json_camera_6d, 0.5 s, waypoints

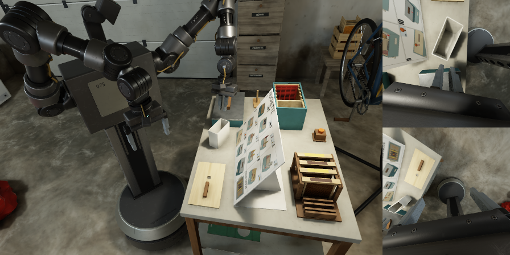R -135 36 815, 10 76 64, -85 41 -35, 110. L 151 -94 1175, -2 87 49, -89 -24 38, 14. Base. Camera 846, -10 -76 -64
{"right": {"position": [-0.135, 0.036, 0.815], "rotation": [0.524, 0.504, -0.686, -0.845, 0.407, -0.347], "gripper": 0.110}, "left": {"position": [0.151, -0.094, 1.175], "rotation": [-0.453, 0.426, -0.783, -0.891, -0.240, 0.385], "gripper": 0.014}, "base": [0.000, 0.000, 0.000]}

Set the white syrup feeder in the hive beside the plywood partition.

{"right": {"position": [-0.135, 0.036, 0.815], "rotation": [0.524, 0.505, -0.686, -0.845, 0.408, -0.346], "gripper": 0.110}, "left": {"position": [0.128, -0.049, 1.130], "rotation": [-0.624, 0.357, -0.695, -0.780, -0.340, 0.526], "gripper": 0.014}, "base": [0.000, 0.000, 0.000]}
